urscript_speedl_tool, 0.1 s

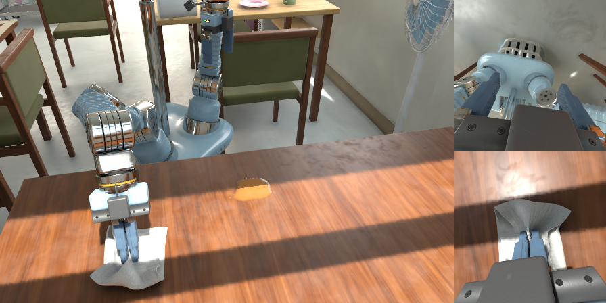R -181 522 408, 11 87 -48, -98 1 -21, 7. L -31 389 1035, 0 100 0, -56 0 -83, 94. Camera 1304, -1 59 81, 100 1 0

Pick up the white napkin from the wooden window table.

speedl(in_tool([0.000, 0.000, 0.000, 0.00, 0.00, 0.00]), a=5) # right
rq_move(240) # right
speedl(in_tool([0.000, 0.000, 0.000, 0.00, 0.00, 0.00]), a=5) # left
rq_move(0) # left
